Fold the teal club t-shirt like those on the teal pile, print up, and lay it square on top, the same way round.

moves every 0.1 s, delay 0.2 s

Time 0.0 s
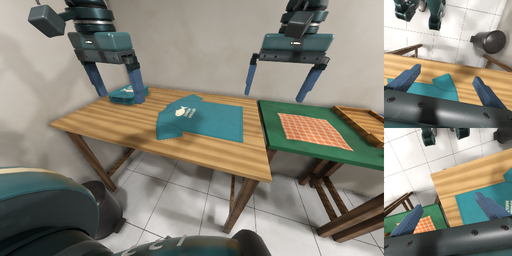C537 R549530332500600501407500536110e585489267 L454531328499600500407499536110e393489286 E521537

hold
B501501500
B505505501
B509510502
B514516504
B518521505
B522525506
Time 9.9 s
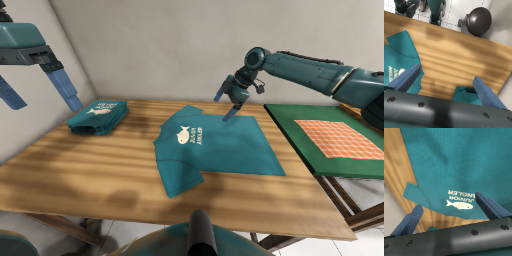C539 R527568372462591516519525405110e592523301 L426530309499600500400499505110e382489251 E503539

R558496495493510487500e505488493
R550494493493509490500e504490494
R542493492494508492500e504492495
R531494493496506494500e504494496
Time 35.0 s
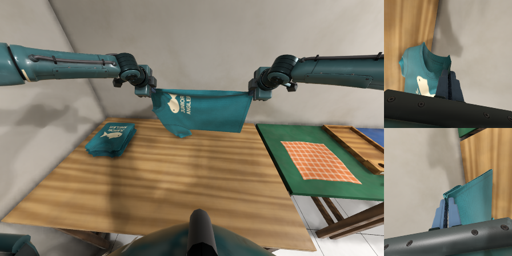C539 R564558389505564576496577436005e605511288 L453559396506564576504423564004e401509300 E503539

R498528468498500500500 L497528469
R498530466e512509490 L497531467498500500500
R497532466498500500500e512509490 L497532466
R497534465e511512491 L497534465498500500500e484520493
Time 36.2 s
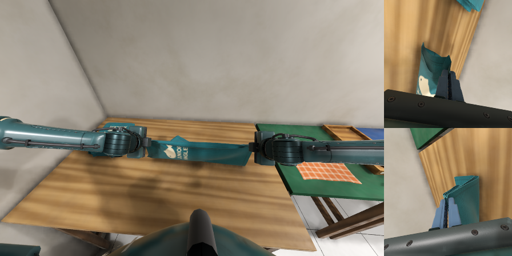C539 R561599346505569572495573431005e620530276 L450600352505569572504428569004e383529291 E503539

R499530469499500500500 L498530469498500500500
R498527470499500500500 L498528471e495524493
R498525472498500500500e502522493 L498526473e495525492
R498521475e503521492 L498522475499500500500e495521491
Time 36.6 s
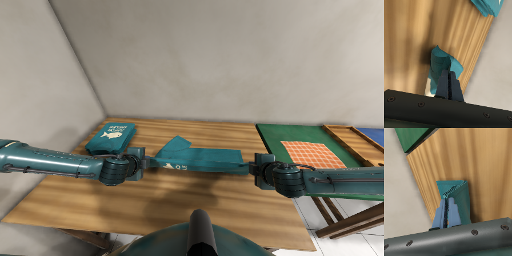C539 R560612332505570571495571430005e622540274 L449613339505571571505429570004e381539289 E503539

R499519477499500500500 L498519476e496519491
R499516479499500500500 L498516479499500500500e497515492
R499515480e500513495 L498515480499500500500
R499512482499500500500e501514492 L499512482499500500500
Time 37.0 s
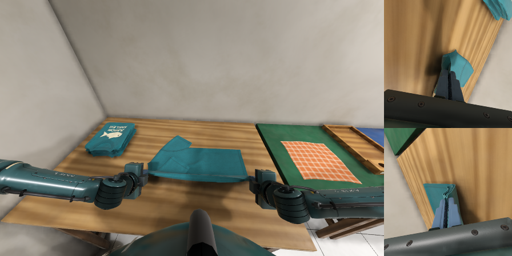C539 R559621322504572570495570428005e623547271 L448622328505572570505430571004e379548286 E503539

R499511484e501513493 L499511483
R499510485499500500500 L499510485499500501500e498510495
R499509486 L499510486e496512492
R499508488499500500500 L499509488499500500500e497510492
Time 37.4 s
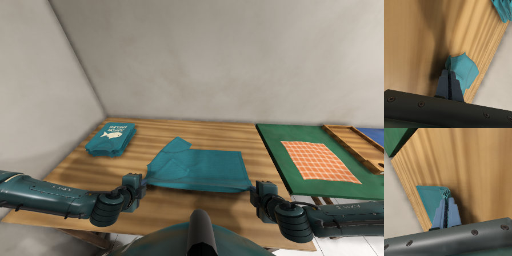C539 R558626314504573569495569428005e623553269 L448627321505572569505431572004e378552284 E503539

R499508488 L499508488e499506496
R499507489 L499506489499500500500e500504498
R500506489499500500500e501507494 L499506490
R500505491e501508492 L499506490499500500500
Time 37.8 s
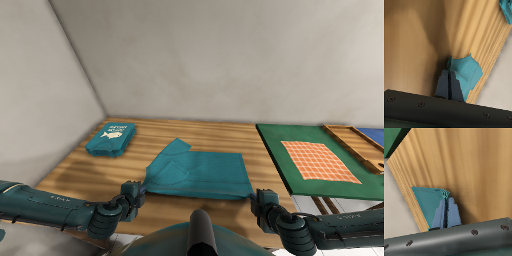C539 R558630309504573568495568427005e623555268 L447630316505573568505432573004e378556281 E503539

R499505491e502508492 L499505491
R499505491 L500505491
R500504492 L500504492
R500502495 L500502495
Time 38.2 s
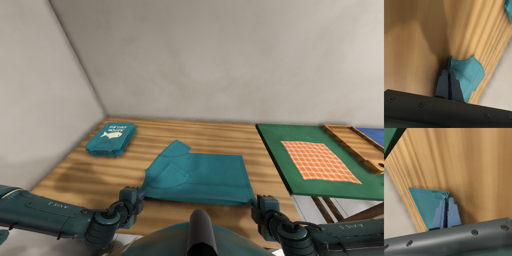C539 R558632306504574567495567426005e623559265 L447632312505574567505433574004e377558280 E503539

L499501498499500500500
hold
hold
hold
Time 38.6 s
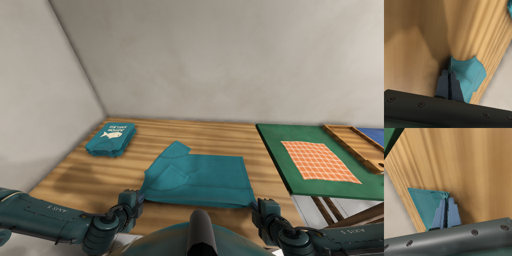C539 R558633303504574567495567426005e623560265 L447633310505574567505433574004e377559280 E503539

hold
R500499500499500500513 L500499500500500500515
hold
R500499500 L500499500
hold
R503500498499500500500 L497499499499500500500
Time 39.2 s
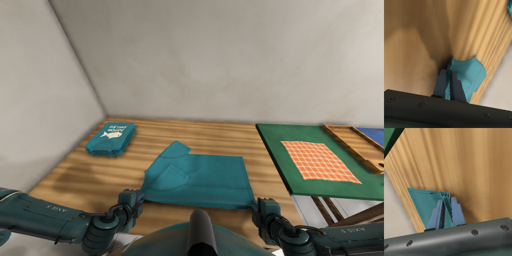C539 R558632303504575566495567426018e623559265 L447633310505575566505433574014e377559279 E503539

R505500496498500500500 L494500497498500500500e494497491
R507500494497500500500 L493500495497500501500e493497490
R507499494496500500503 L492500495496500501500
R509499495496500500500 L491499496496500500500
